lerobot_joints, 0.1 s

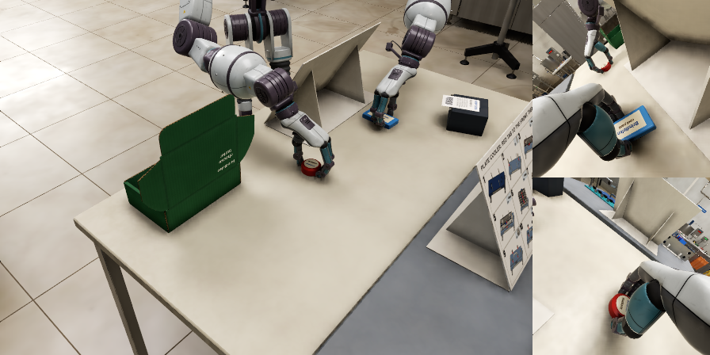R joints 43 16 -29 69 41 -61 -21, 807 -113 822, 0 0 -100, 79 61 0, 50, tips 22 25 153, 30 95 155, 5 94 154. L joints 57 53 -75 93 82 -38 -32, 641 222 825, 6 2 -100, -48 88 -1, 51, tips 21 -24 153, 29 -95 155, 6 -97 154. Torso joints 569. Base. Camera 1748 -553 1618, -74 24 -63, 31 95 0
{"right_j1.pos": 43.2, "right_j2.pos": 16.4, "right_j3.pos": -28.7, "right_j4.pos": 69.0, "right_j5.pos": 41.5, "right_j6.pos": -61.2, "right_j7.pos": -20.6, "right_grip.pos": 42, "right_thumb_x.pos": 21.8, "right_thumb_y.pos": 24.8, "right_thumb_z.pos": 152.9, "right_index_x.pos": 29.6, "right_index_y.pos": 95.2, "right_index_z.pos": 154.7, "right_middle_x.pos": 5.4, "right_middle_y.pos": 94.4, "right_middle_z.pos": 154.3, "left_j1.pos": 56.8, "left_j2.pos": 53.3, "left_j3.pos": -75.3, "left_j4.pos": 92.9, "left_j5.pos": 81.7, "left_j6.pos": -38.3, "left_j7.pos": -32.0, "left_grip.pos": 43, "left_thumb_x.pos": 21.3, "left_thumb_y.pos": -24.4, "left_thumb_z.pos": 153.2, "left_index_x.pos": 29.5, "left_index_y.pos": -94.7, "left_index_z.pos": 154.7, "left_middle_x.pos": 6.1, "left_middle_y.pos": -96.6, "left_middle_z.pos": 154.4, "t1.pos": 569.1, "forward.pos": 0.0, "left.pos": 0.0, "turn_left.pos": 0.0}

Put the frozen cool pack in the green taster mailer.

{"right_j1.pos": 43.2, "right_j2.pos": 16.4, "right_j3.pos": -28.7, "right_j4.pos": 69.3, "right_j5.pos": 41.5, "right_j6.pos": -61.5, "right_j7.pos": -20.4, "right_grip.pos": 29, "right_thumb_x.pos": 23.2, "right_thumb_y.pos": 43.8, "right_thumb_z.pos": 149.3, "right_index_x.pos": 29.8, "right_index_y.pos": 81.5, "right_index_z.pos": 152.3, "right_middle_x.pos": 5.8, "right_middle_y.pos": 88.7, "right_middle_z.pos": 153.0, "left_j1.pos": 56.9, "left_j2.pos": 53.4, "left_j3.pos": -75.3, "left_j4.pos": 93.2, "left_j5.pos": 81.7, "left_j6.pos": -38.5, "left_j7.pos": -31.8, "left_grip.pos": 30, "left_thumb_x.pos": 23.3, "left_thumb_y.pos": -44.6, "left_thumb_z.pos": 148.9, "left_index_x.pos": 29.1, "left_index_y.pos": -80.1, "left_index_z.pos": 152.4, "left_middle_x.pos": 6.3, "left_middle_y.pos": -90.4, "left_middle_z.pos": 153.3, "t1.pos": 569.2, "forward.pos": 0.0, "left.pos": 0.0, "turn_left.pos": 0.0}
